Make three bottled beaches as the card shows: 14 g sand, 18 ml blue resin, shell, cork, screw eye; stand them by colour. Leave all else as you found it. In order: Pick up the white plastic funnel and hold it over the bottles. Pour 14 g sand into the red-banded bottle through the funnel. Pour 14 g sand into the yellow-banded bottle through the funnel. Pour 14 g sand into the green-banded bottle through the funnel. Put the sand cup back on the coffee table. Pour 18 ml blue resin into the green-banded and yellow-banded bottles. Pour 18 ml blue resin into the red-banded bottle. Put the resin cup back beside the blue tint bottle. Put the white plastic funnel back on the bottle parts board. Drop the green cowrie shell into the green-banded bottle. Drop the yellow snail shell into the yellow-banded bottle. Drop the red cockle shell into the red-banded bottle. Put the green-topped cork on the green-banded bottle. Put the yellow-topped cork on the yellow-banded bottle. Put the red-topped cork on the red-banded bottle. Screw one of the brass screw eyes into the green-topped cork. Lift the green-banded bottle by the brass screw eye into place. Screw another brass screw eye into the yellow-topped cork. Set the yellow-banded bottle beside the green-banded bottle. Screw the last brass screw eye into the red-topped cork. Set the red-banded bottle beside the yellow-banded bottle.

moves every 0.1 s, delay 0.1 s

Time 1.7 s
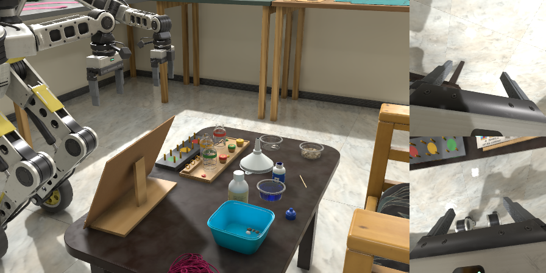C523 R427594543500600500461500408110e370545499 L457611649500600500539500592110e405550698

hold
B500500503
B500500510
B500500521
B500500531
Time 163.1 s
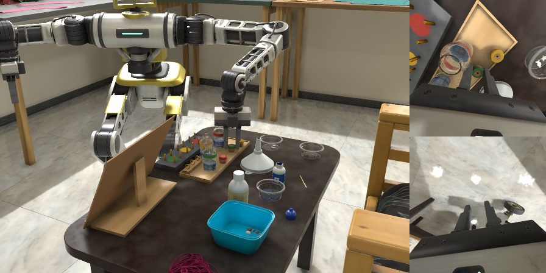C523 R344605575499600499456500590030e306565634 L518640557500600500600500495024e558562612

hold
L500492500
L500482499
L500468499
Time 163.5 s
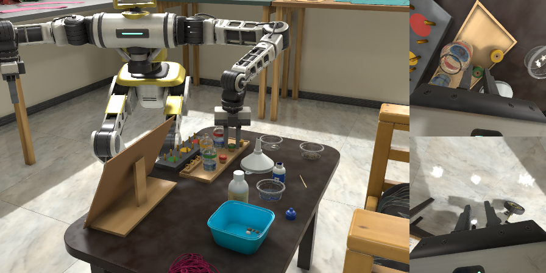C523 R344605575499600500456500590030e306565634 L518639557500600500600500495024e558562612

L499458498e501489505
L494458490e497486494
L487464478
L480477465
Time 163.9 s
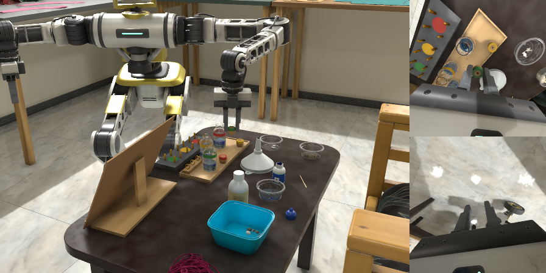C523 R344605575499600499456500590030e306565634 L517622554500600500600500495024e558557613

L474490457
L472496455
L474496456
L481498466
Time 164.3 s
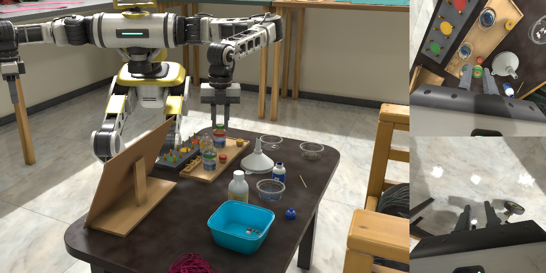C523 R344605575499600500456500590030e306565634 L506616537500600501600500496024e548553595

L487499479
L494499490
hold
hold
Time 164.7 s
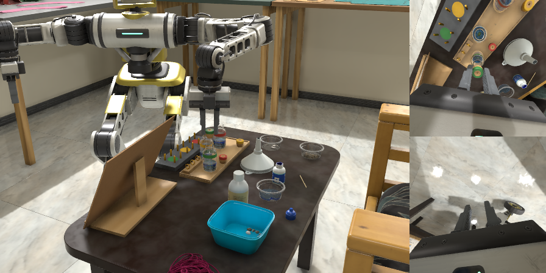C523 R344605575499600499456500590030e306565634 L500615527500600501600500495024e539553586

hold
hold
hold
hold
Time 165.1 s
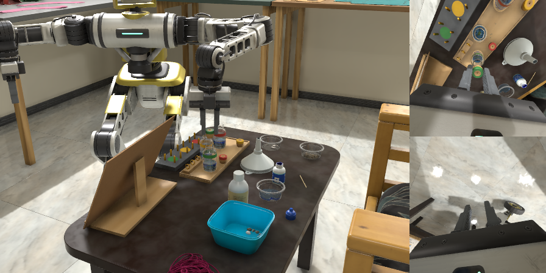C523 R344605575499600499456500590030e306565634 L500615527500600500600500495024e539553587

hold
hold
hold
hold
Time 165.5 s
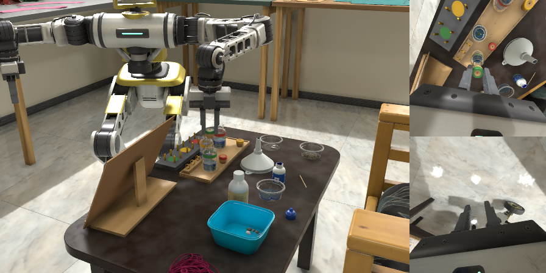C523 R344605575499600500456500590030e306565634 L500615527500600500600500495024e539553587

L500504500
L500508500e499499499
L500512500
L499514499499500500500
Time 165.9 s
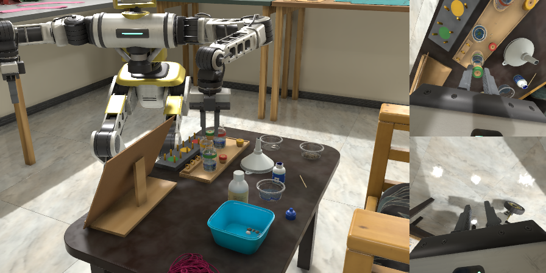C523 R344605575499600499456500590030e306565634 L500617527500600500600500496024e539553586

L500514500
L500511500
L500509500
L500508500
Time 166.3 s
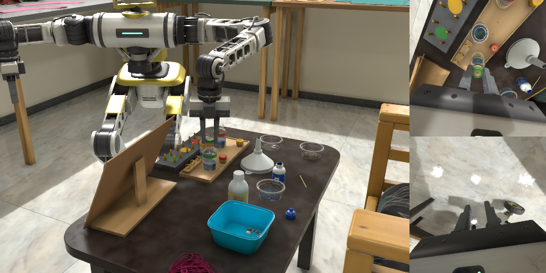C523 R344605575499600500456500590030e306565634 L500622527500600500600500496024e539555586

L500508500
L500509500
hold
hold
